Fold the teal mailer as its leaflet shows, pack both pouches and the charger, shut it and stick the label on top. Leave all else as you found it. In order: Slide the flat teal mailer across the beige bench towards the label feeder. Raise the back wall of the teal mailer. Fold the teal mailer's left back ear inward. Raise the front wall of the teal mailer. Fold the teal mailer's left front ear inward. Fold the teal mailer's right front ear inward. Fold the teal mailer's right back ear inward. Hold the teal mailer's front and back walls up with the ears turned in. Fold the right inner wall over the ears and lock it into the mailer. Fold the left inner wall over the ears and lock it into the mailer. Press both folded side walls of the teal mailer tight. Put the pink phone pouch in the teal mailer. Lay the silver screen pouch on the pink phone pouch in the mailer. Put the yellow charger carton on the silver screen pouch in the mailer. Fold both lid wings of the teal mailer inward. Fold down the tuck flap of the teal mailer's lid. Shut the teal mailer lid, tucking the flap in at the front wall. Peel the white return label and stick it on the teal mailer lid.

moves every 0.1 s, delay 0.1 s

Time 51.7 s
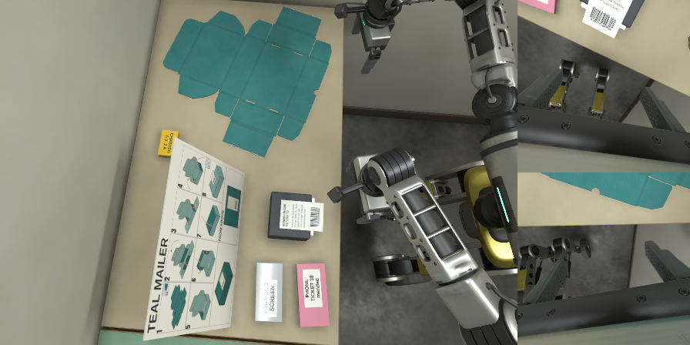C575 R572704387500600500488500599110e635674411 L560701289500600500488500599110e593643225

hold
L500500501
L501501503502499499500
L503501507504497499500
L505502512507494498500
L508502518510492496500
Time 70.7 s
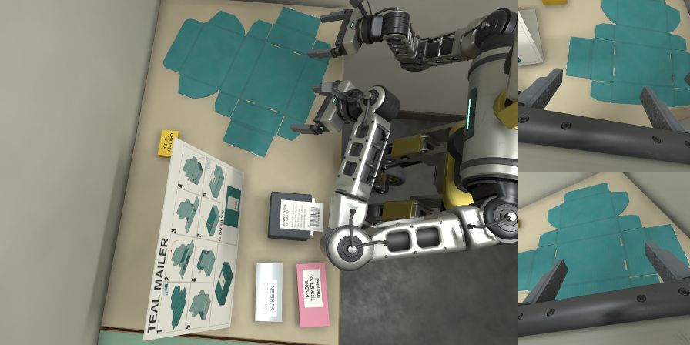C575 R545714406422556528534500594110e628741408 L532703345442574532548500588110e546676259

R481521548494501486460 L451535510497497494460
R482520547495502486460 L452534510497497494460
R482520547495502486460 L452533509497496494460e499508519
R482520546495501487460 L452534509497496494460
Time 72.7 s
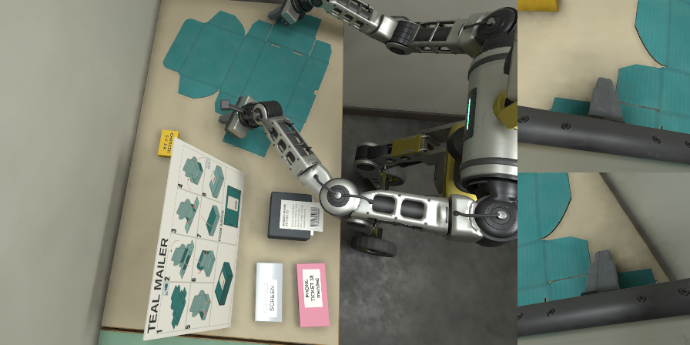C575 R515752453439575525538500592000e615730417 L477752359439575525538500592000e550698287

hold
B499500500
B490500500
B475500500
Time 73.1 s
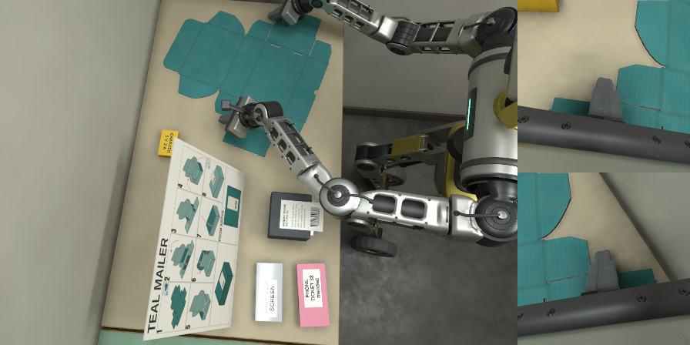C575 R516752453438574526538500592000e616730416 L477752359438574525538500592000e552697286

R502499499 B461500499
B454500499
B456500500
B466500500
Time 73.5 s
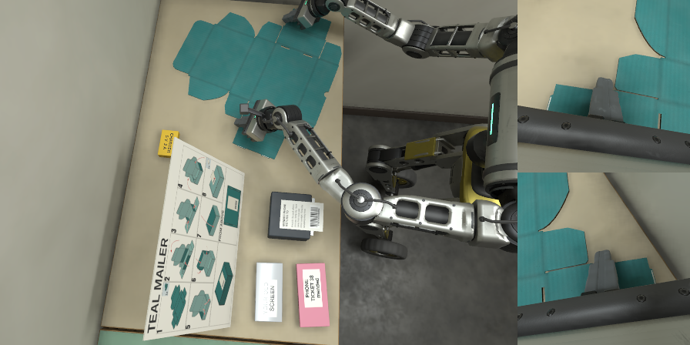C575 R530751450438574526539500592000e630731413 L491751356438574525538500592000e565697283

B483500500
hold
hold
hold
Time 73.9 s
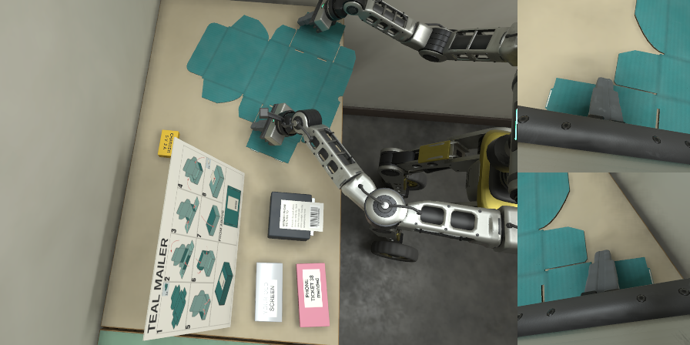C575 R539751447438574526538500592000e639730411 L500751354438574525538500592000e573697281

L500502500
hold
hold
R504500490500494500500 L511501495500497500500
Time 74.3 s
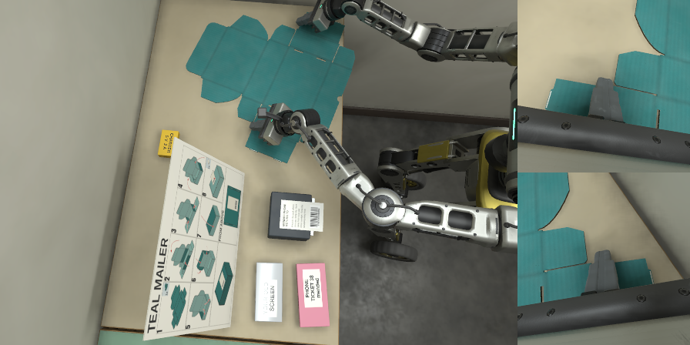C575 R539751447438574526538500592000e638731411 L500751354438574525538500592000e573697281

R509501478500488500500 L524502489500495500500
R511501470500486499500 L530503485500494500500
R510501466500486499500 L530503483500493499500
R507501462499488500500 L530503481500493499500
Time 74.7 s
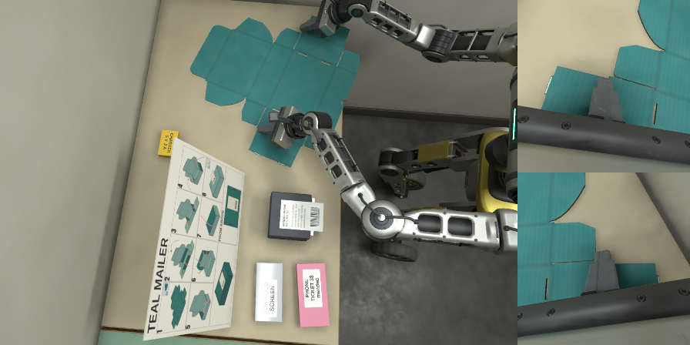C575 R543751438435574516523499597000e645734411 L510751348435574521531500595000e573700270

R506501462499490500500 L530503479500493499500e500503478
R504501468499493500500 L528503478500494499500
R502501477499495500500 L527503477500494498500
R500501487 L526503476500494498500
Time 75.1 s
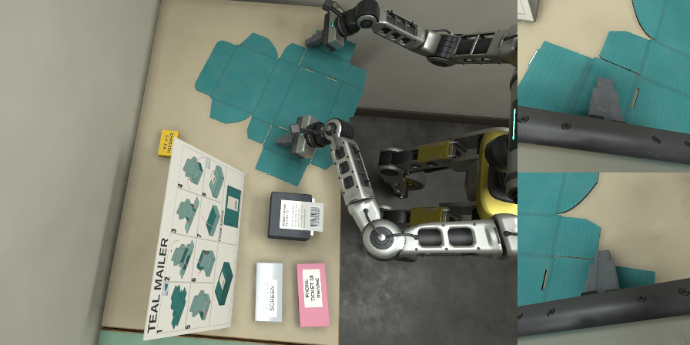C575 R545751425433574508511499599000e648736409 L521751340434573515522500598000e573701262

L525503474500494499500
L524503472499494499500
L523503473499494499500e504500481
L517503480499495499500
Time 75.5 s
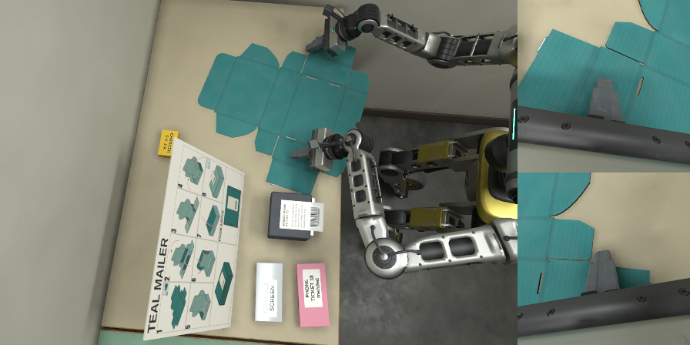C575 R545752422433574506509500600000e649737409 L532751329433574509513500599000e575703252

L510502486
L505503493
L502502497
hold
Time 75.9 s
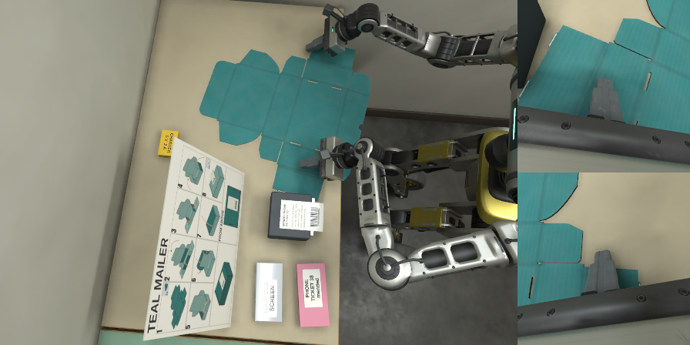C575 R545752422433574506509500600000e649736409 L536751323433574506509500600000e576703248

hold
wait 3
R499500500
hold
hold
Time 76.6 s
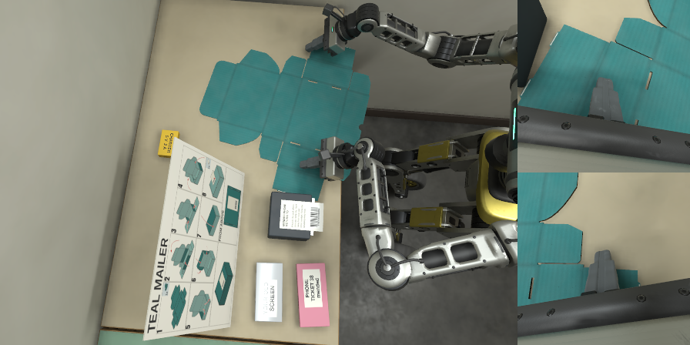C575 R545752422433574506509500600000e648736409 L537751323433574506509500600000e576703248

hold
R498491499500503500500 L493493500500501499500
R495484497500506500500 L485485500500503499500
R492490495500511500500 L471488500500507500500
R491501494500514500500 L461498501500510500500
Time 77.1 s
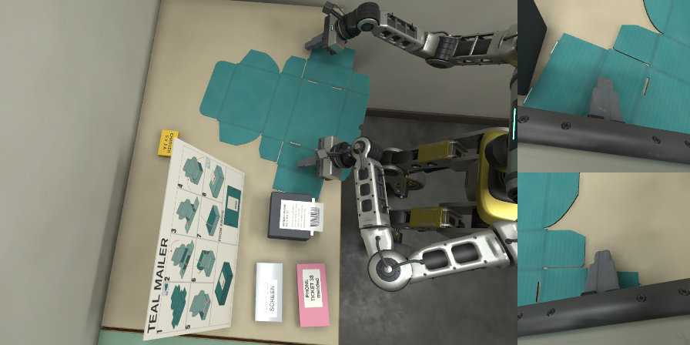C575 R544748422434574509513500599000e646736408 L534748323434575507511500599000e575701247

R494509495500511500500 L456502501500511500500e497490498
R498513497500506500500 L459503500500510501500
R501510499 L474508500500507501500
R502504499 L492512499501504500500
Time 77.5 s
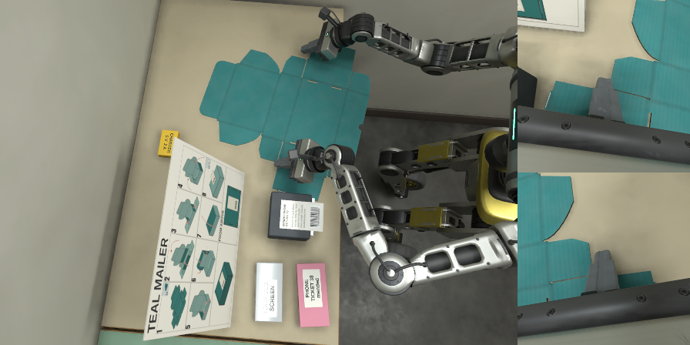C575 R541751420436574519529500596000e643737402 L516748323435574517526500597000e574697246

R506500496 L507509497501501500500
R511499494500498500500 L517503495500498500500
R509500498500493500500 L526501495500494500500
R504501504500488500500 L531500496500491500500
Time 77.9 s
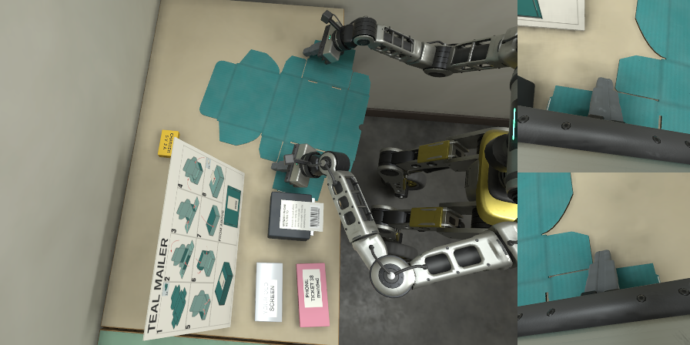C575 R545752418435574518526500596000e647739403 L519751321436574518527500596000e576700243

R500500509500487500500 L532501499500490500500e501505503
R500500512500489500500 L531501503500491500500
R500500509500493500500 L527501505499493500500
L522501506499494499500
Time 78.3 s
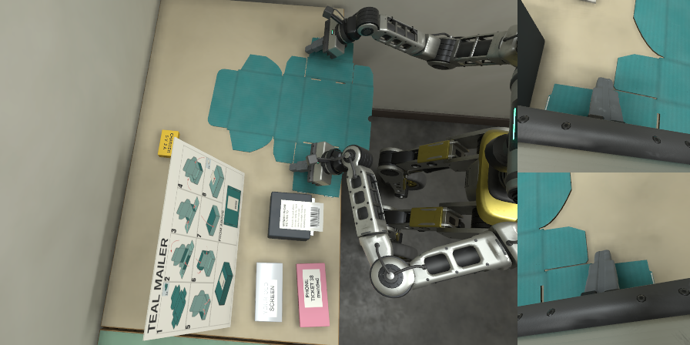C575 R545752421433574507511500599000e648736408 L531751321433574510514499599000e576701244

L512501504500496499500
hold
hold
hold
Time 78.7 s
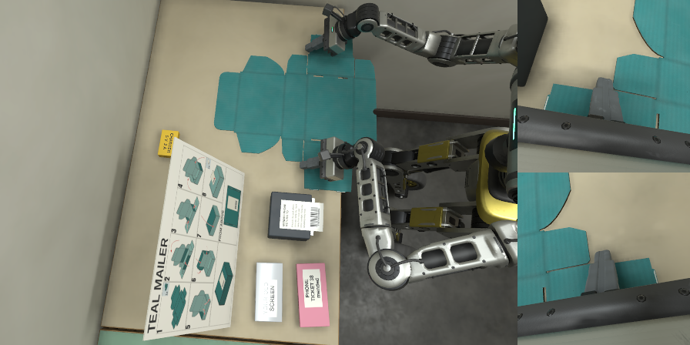C575 R545752422433574506508500600000e649736409 L537751322433574506508500600000e576704248

R503489490504494498500 L493482497503502497500
R508479479509487497500 L486465495506503493500
R516484471513481496500 L485464497510504489500
R522495467516477495500 L488472503514506485500e500481481
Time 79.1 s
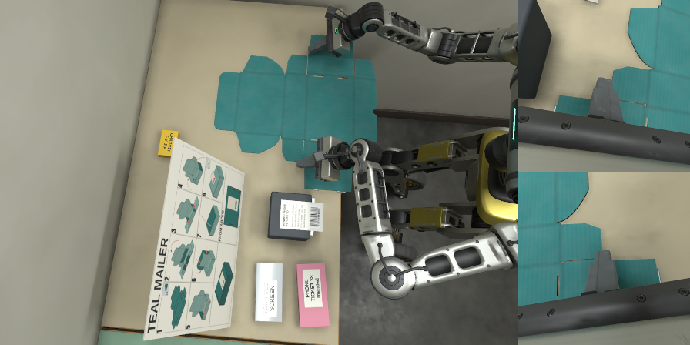C575 R547746416435576504495490599000e648735411 L533742321439578512511493599000e576700244

R524500466517475495500 L488476506516506483500
R525500465517475495500 L488478507516506482500
R525500465516475494500 L488485510515505480500
R525499466516475494500 L487492513513504479500
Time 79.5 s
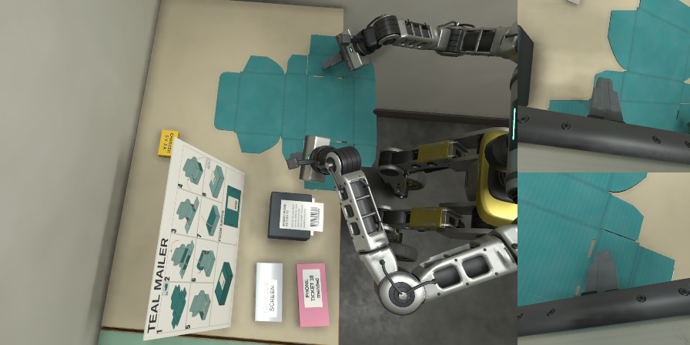C575 R558745400440580501458467585000e654733416 L527732324463586536514467593000e576693238

R525499466517475495500 L485499516511503478500
R525500466517475495500 L485503516509502480500
R525500466517475494500 L492503511506501488500
R524499466516475494500 L498501503502500496500
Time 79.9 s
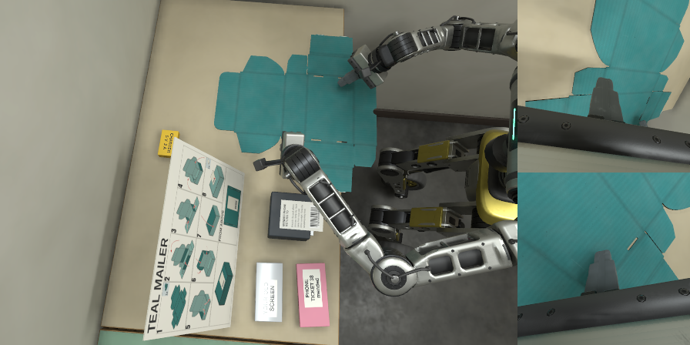C575 R569745385447585501428454551000e654730420 L521731331492586551505450586000e573694247

R524499466516476495500
R523502469515478495500
R516512479510485496500
R509519490504493497500
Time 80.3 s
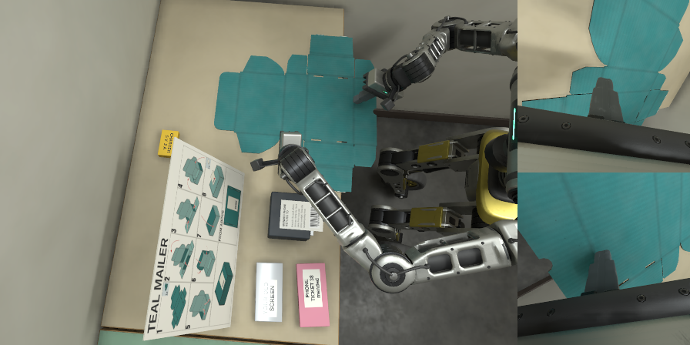C575 R580746371453588504413452512000e648729419 L521731331493586551504449586000e572694249

R504517497501497499500
R500511500500499502500 L500502501
R499508500500500504500 L499514502501500498500
R500508500500500504500 L499527504503501497500
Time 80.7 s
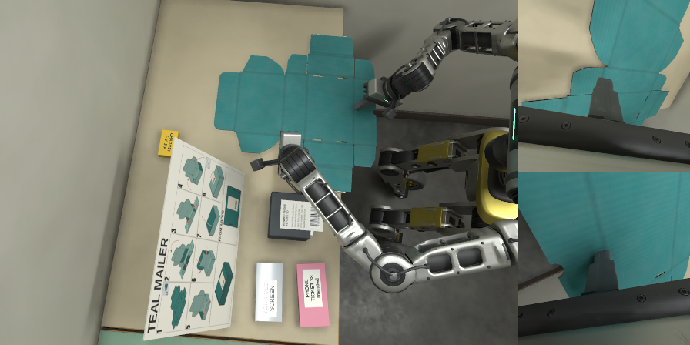C575 R581752370452588504413452507000e650730419 L521732331493586551504449586000e572694249

R499508500500500503500 L499530508505501497500
R500507500500500503500 L500527512507501497500
R500505500 L502522516511501497500
L502517519514501498500
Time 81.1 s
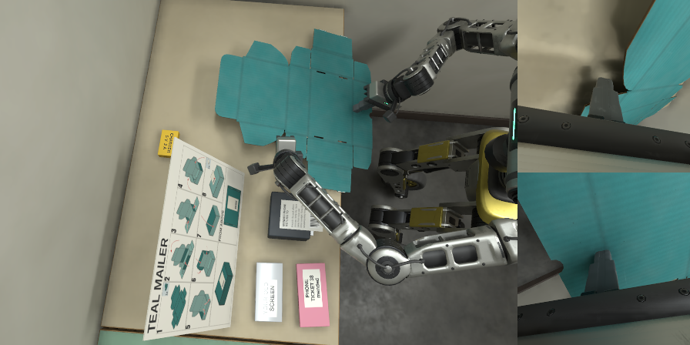C575 R581755370447585504415447507000e655730420 L521746336499579561502439579000e575703253

L502510520517501499500
R499499500 L502504521518501499500
R499491500500501501500 L503501521519501499500
R496483501500501502500 L503500519518501499500
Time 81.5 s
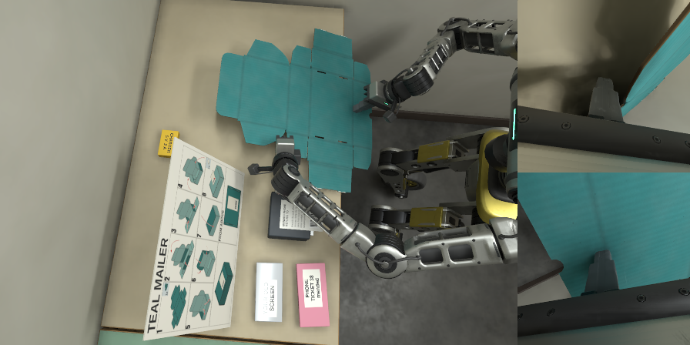C575 R581755370447585504415447507000e654730420 L522748344501563578502422563000e577710256

R483481501501500503500 L502500511511501499500
R468482502501499504500 L500499504
R459485504500500504500e475498490
R456487504500500504500 L500499500
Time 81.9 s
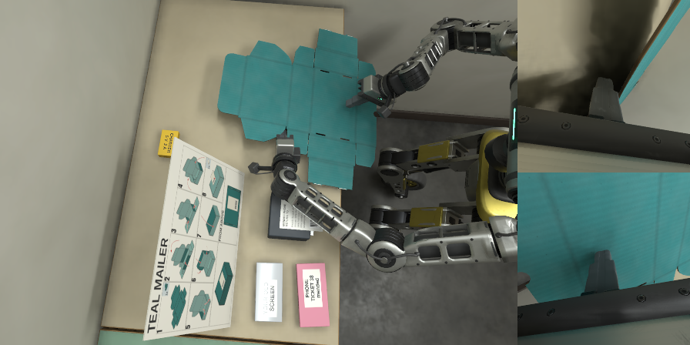C575 R569746371443582505418443507000e645729417 L523749348503552586502414551000e580714259

R459493503500500505500
R465499503500500505500
R479509502500500504500 L502500500
R492516501 L503500500
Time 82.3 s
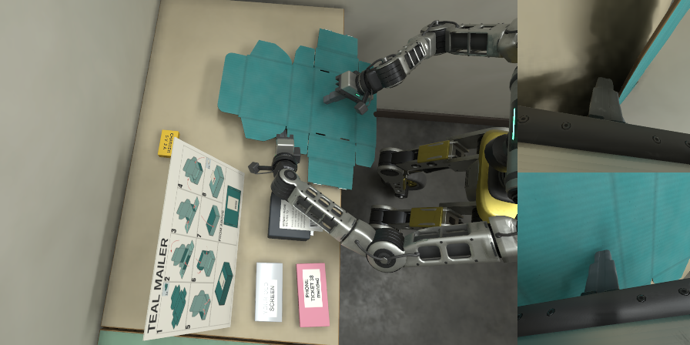C575 R554745372438578505422438507000e639728414 L523748348503552586502414552000e580714259

R498520500500500502500 L503500499
R499519500501500502500 L503498500501500500500
R500516500 L503488501506501497500e501500496
L503477501512501495500e501501496
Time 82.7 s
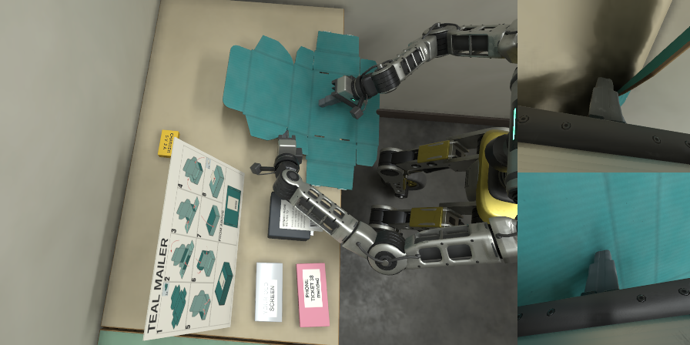C575 R553751372435576506424435506000e641730414 L525748348503551586501414551000e580715258

L508474499513502494500
L516476498511504495500
L522480498509505497500
L525484498507506499500
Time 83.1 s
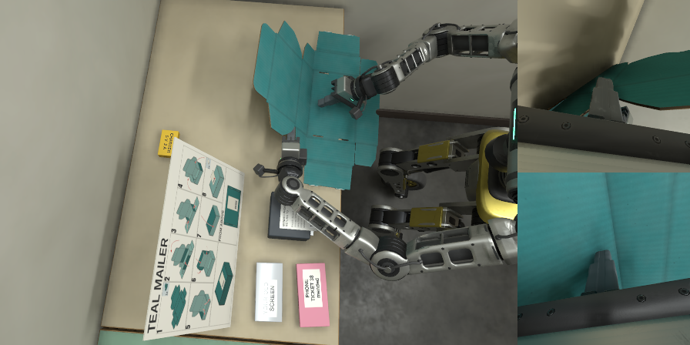C575 R552751372434575506425434506000e641730414 L530738347510535593496407535000e582717255

L527489498505506502500
L527493498504506504500
L527497498503505504500
L526500499501504504500
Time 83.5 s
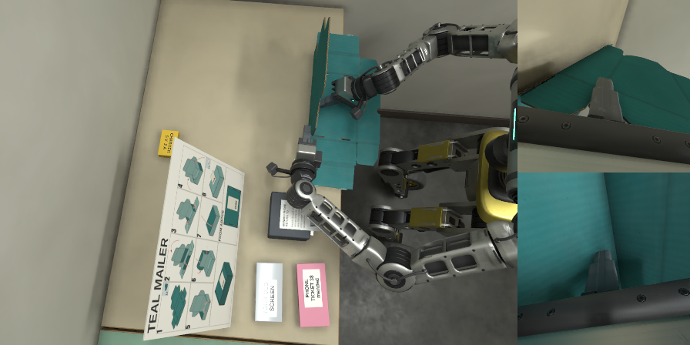C575 R553751372435576506425435506000e641730414 L541734346517529594502404529000e586721248

L517501500
hold
hold
hold
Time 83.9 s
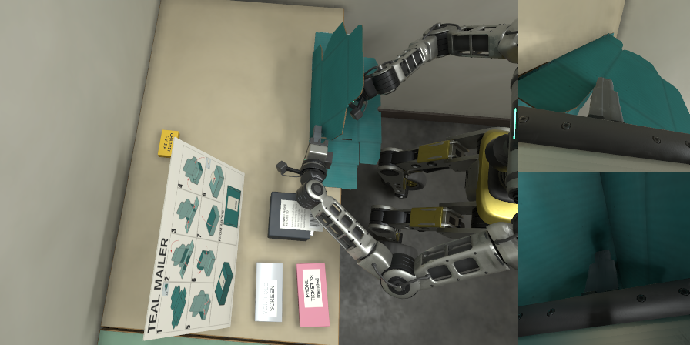C575 R553751372435576505424435506000e641730414 L547734346518529594506404528000e589722244

L492510500494495500500
L484517499488490502500e493489493
L482522495485489504500
L484519491485490505500
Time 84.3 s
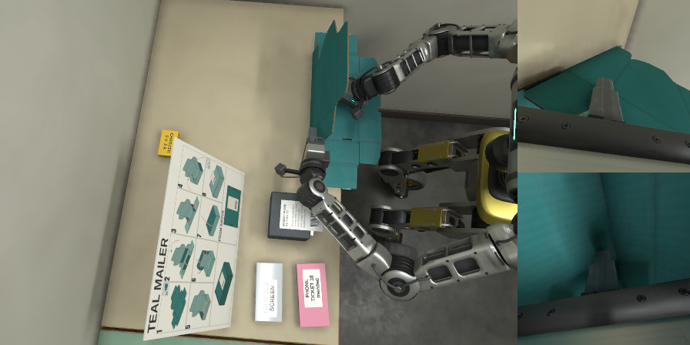C575 R553752372435576505424435506000e641730414 L542738345508539592505408539000e588720243

L488515487485492508500
L491516482484494510500
L496517480484495511500
L502517480483497511500
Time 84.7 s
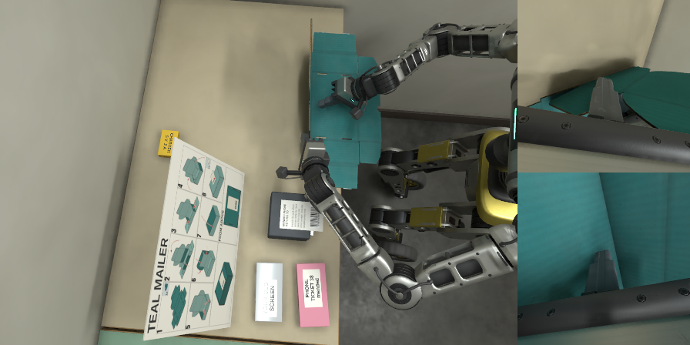C575 R553751372435576505425434506000e641730414 L538741340489558580512420559000e585713237

L508516483483498511500
L510514487482499510500
L513509498483500510500
L513503507484500511500
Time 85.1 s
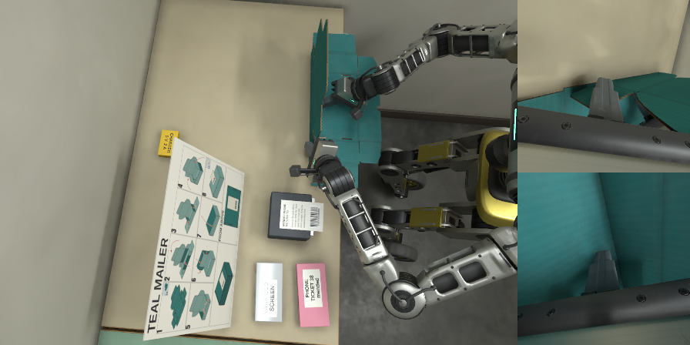C575 R553751372435576506425435506000e641730414 L541743335477573564522439576000e584709234

L513498521485502511500
L510496531487504511500
L504499534490502509500
L497503534493499507500
